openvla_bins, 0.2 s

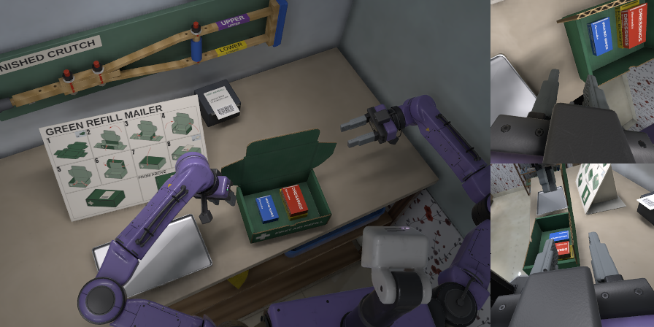R 289 -79 1350, -94 33 2, -28 -83 48, 44. L -56 97 1292, 31 37 88, 94 2 -34, 36. Base. Camera 2110, 7 -51 -85

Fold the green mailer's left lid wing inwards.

128 128 128 128 128 128 120 120 122 128 144 149 139 89 128 128 128
